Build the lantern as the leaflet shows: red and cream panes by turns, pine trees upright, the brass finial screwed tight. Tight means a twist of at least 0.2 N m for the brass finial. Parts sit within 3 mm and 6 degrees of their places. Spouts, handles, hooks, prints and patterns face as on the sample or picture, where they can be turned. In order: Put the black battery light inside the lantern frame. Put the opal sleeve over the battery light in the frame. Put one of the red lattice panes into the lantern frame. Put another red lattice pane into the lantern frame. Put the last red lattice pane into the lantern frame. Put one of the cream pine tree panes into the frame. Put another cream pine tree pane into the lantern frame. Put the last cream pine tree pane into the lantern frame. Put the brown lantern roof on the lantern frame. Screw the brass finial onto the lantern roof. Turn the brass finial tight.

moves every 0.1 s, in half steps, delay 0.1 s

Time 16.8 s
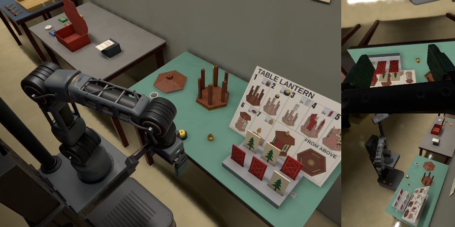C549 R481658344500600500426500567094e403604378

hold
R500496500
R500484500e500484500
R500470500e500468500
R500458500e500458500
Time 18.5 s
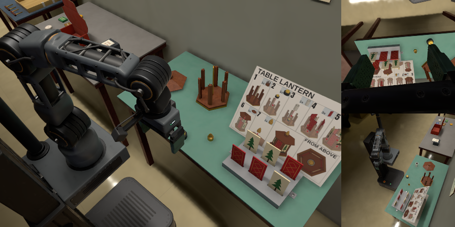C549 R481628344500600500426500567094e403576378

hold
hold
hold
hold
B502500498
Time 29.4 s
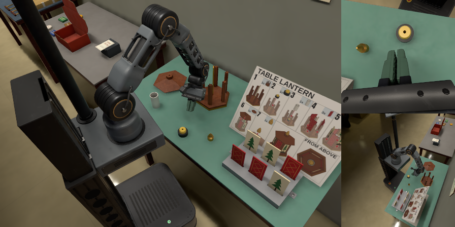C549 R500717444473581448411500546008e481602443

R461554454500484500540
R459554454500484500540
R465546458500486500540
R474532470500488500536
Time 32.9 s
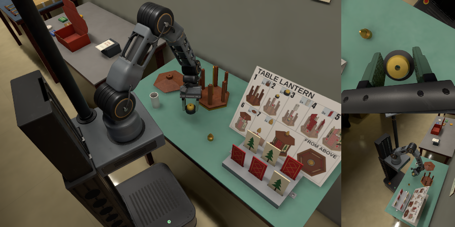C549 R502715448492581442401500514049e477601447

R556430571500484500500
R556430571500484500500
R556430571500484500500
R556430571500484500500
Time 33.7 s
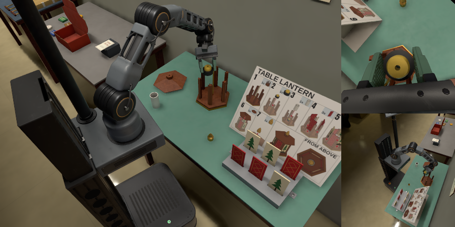C549 R525686477504581442400500492049e474602451

R541472552500484500500
R528500534500488500500
R515518517500492498500
R506518506
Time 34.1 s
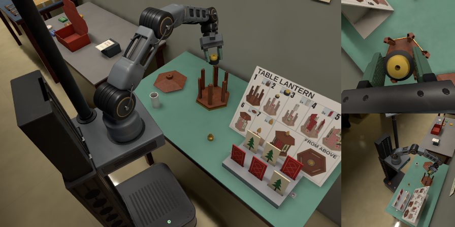C549 R533681488511581442402500481049e476609456

R502508502500498500500
hold
hold
R496512496
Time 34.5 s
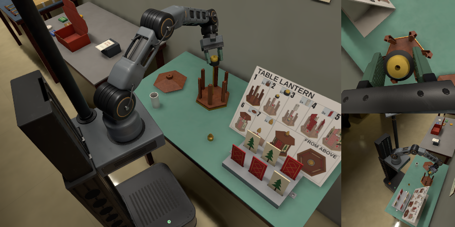C549 R534683488512581442402500480049e477611457

R494528496
R496540498
R500548498
R500566500
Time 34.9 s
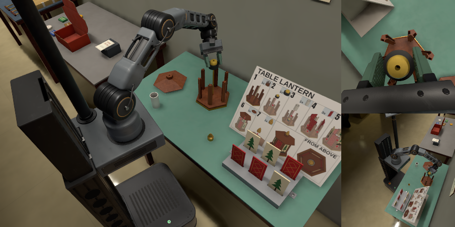C549 R533689488512581442402500480049e477612457

R500582500
R500582500
R500570500
R500550500
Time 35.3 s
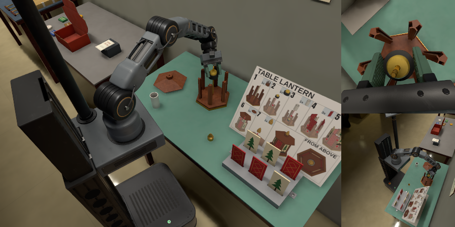C549 R533705488512581442402500480049e480620460

R500534500500498500512
R500518500
R500506500502500500500
hold
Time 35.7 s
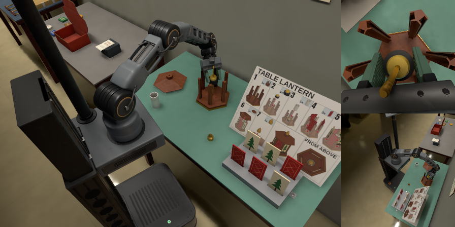C549 R533711488512581442402500479049e481625462

hold
hold
hold
hold
R500480500
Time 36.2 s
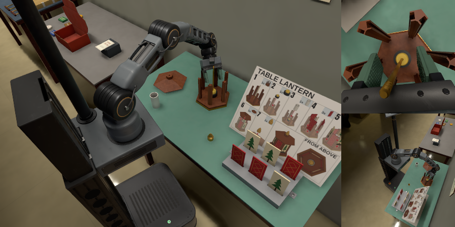C549 R533711488512581443402500479061e481625462

R500456500
R500426500
R496408500
R484406499504496502500
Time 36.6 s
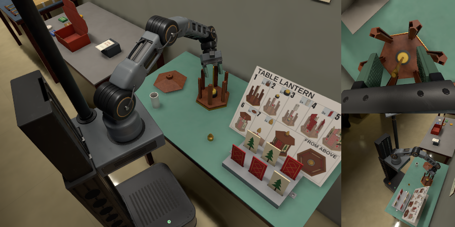C549 R533703488512581443402500479061e480620460

R468420500508492502500
R442450500510490501500
R416484499510490503510
R402514500508490504500
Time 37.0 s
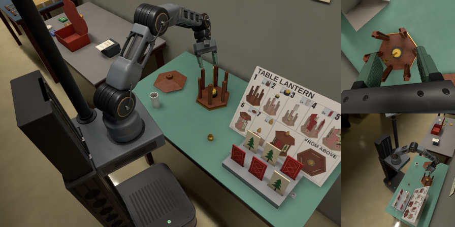C549 R524686488515585449404501474061e473605455

R398534500508490504500
R398546500508492504500
R400550498508492504500
R402550498508492504500
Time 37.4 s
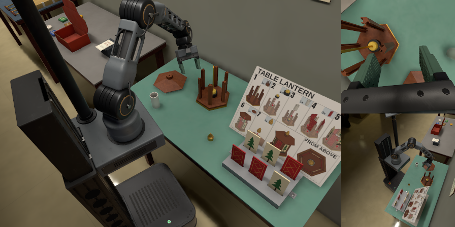C549 R502694488516588455406501467071e462596453

R402550498508494506500
R402552498508494506500
R402552500508492504500
R400552500508492504500
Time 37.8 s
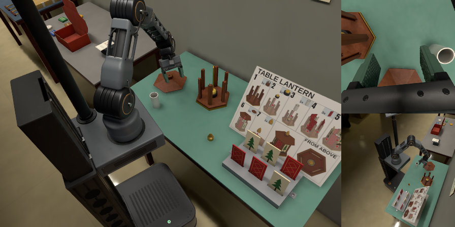C549 R484703487516590460407500463071e454594455

R402550500506492504500
R406548498506494506500
R414544499506494506500
R434534500506496504500
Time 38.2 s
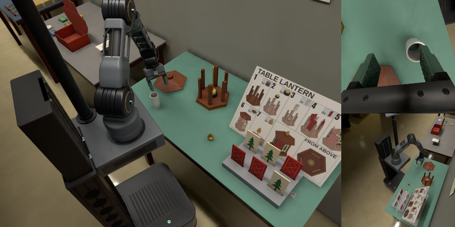C549 R463714487516593466410500457071e445596459

R458522501504496502500
R480510499
hold
hold
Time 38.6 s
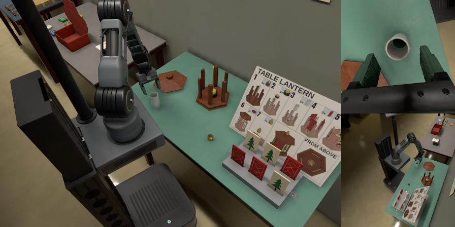C549 R453719487516594469411500455071e440598462

hold
hold
R502518500500500502488
R504536500
R502542500
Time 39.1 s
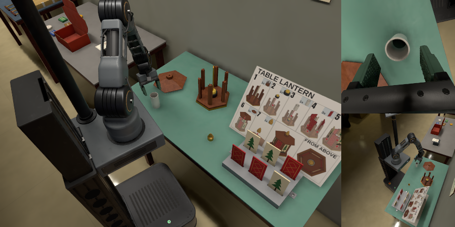C549 R453721487515594469411499455071e441598462

R500534498
R500520498502502500500
hold
hold
